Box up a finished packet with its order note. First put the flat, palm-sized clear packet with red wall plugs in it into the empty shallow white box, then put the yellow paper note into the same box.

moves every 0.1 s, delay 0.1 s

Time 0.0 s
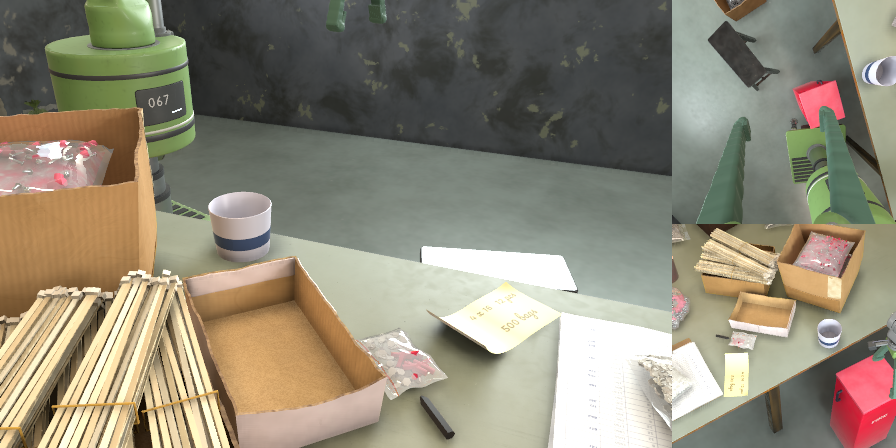C527 R514549583500600500440500420140e426437607

hold
R500502500
R500509500e500509500
R500517500e500518500
R500523500e500522500
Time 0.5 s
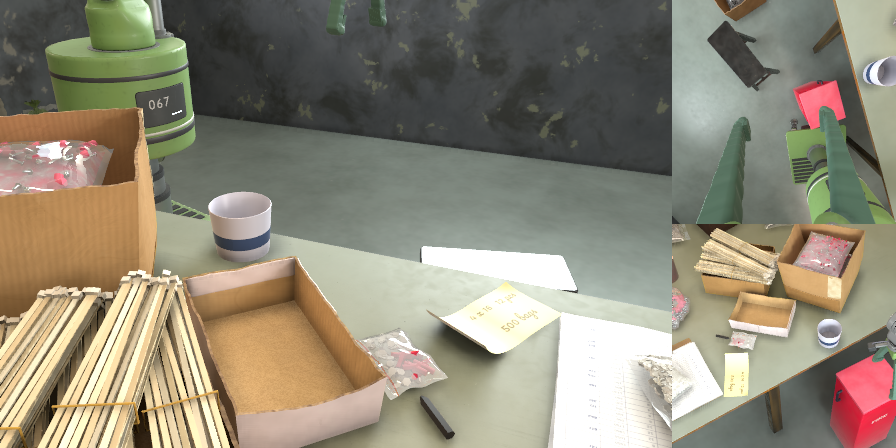C527 R514552583500600500440500420140e426438607

R500526500e501522500
R500525500e501521500
R500520500e500520500
R500519500e500520500
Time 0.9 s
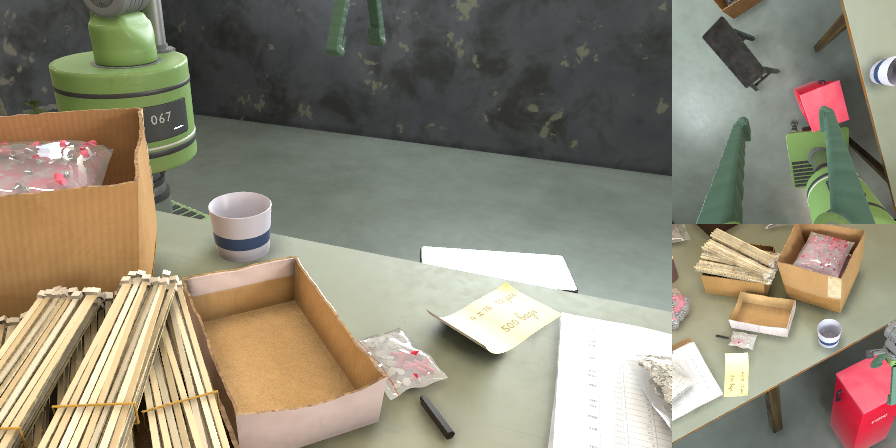C527 R514563583500600500440500420140e426448607

R500520500e500520500
R500517500e499519500
R500510500e498516501
hold
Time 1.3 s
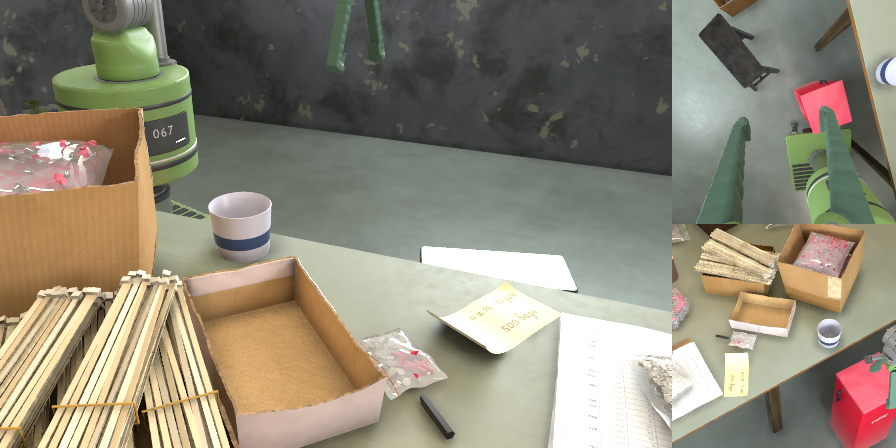C527 R514570583500600500440500420140e426457607

hold
hold
hold
hold
R500504487499501499496
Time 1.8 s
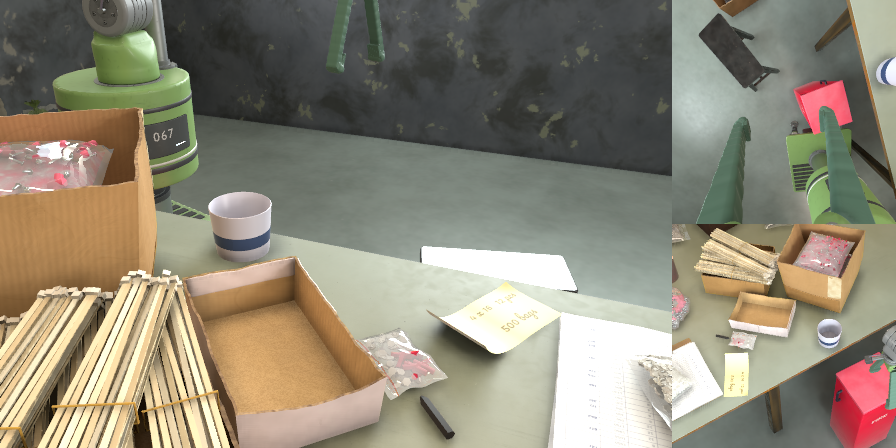C527 R514571583500600500440500420140e426458607

R500508473497502498490
R501511460496502497500
R501512451494503497483
R501513447494503496500
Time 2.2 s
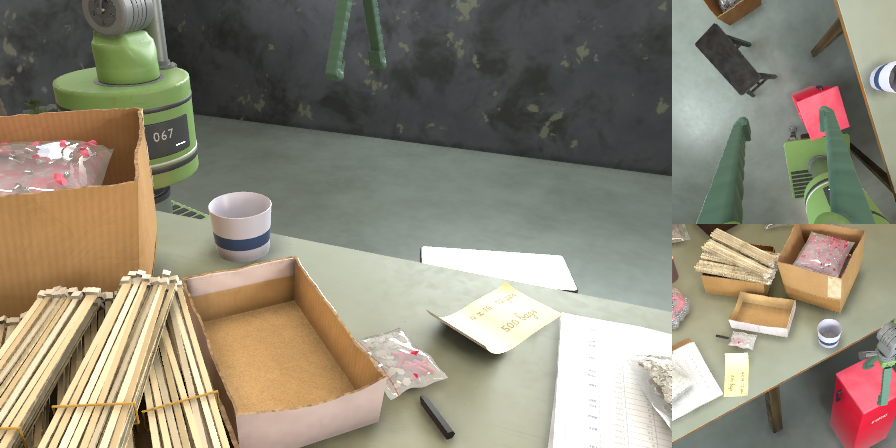C527 R515573572503600497438499422139e426459604

R501514447494503495484
R501514447493503496500
R501513447493504496493
R502513447493504495500
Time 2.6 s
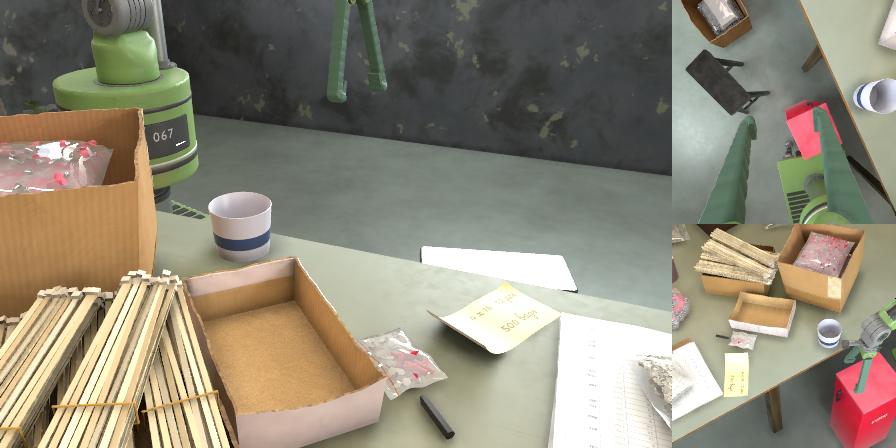C527 R515580548508599488434496425116e427462596

R501513447493503495491
R501513447494503495500
R501514447494503495491
R501514447493503495500
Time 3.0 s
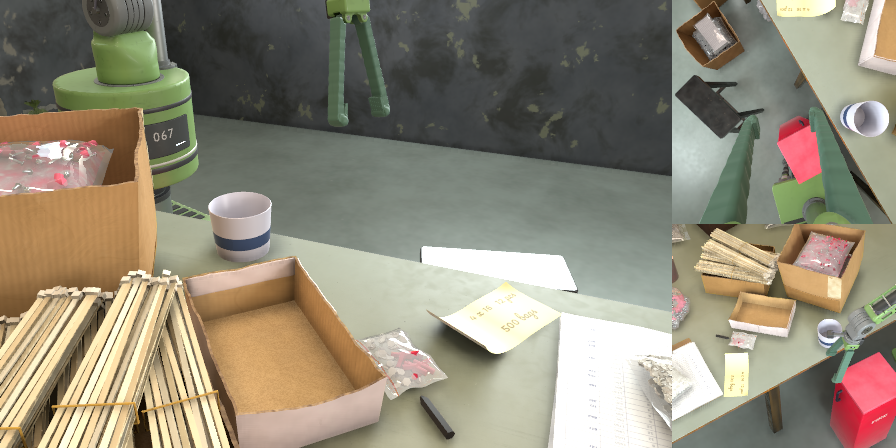C527 R515586525514597480430495429103e428467587

R502513447493503495490
R502513447494503495500
R501513446494504495491
R501513447493504495500
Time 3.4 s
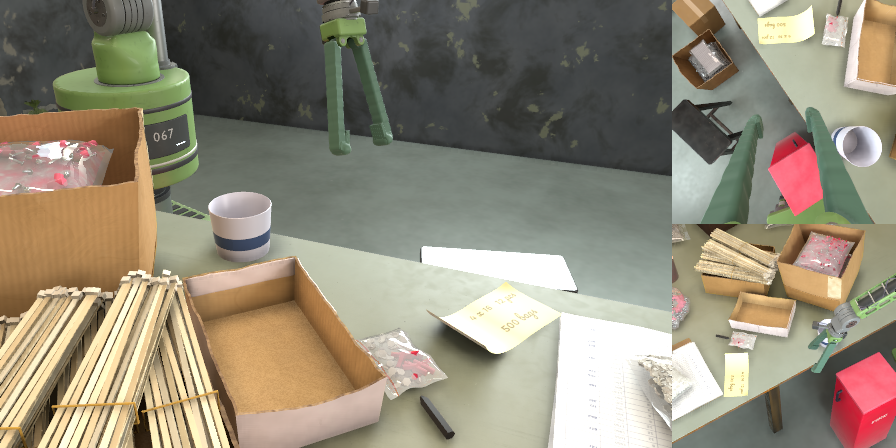C527 R516592501519594471426494433089e430473577

R501513448493503494491
R501513447494503494500
R501513447494503495490
R502513447494503495500
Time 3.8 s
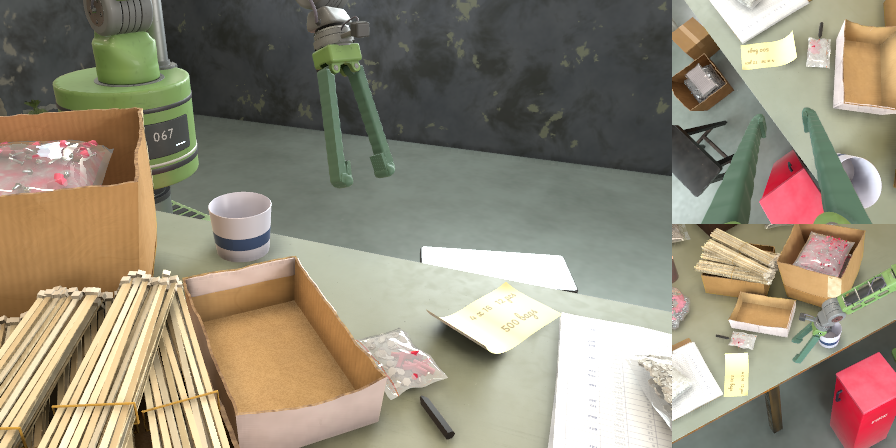C527 R516598477524590463422495437075e431483566

R502513447493503494491
R501513446493503494500
R502513447494503494491
R502513447494503494500
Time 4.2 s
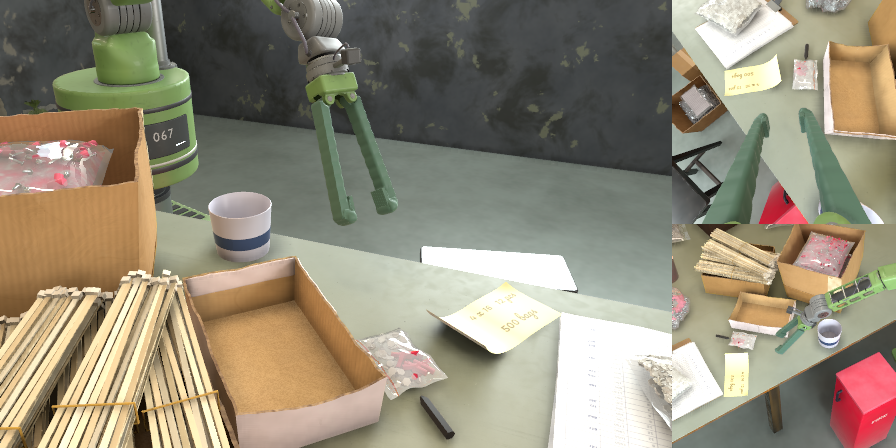C527 R516603454529584454419496441062e432496556

R501513447494502494491
R502513449494502494500
R502512451494502494495
R502510461495502495500
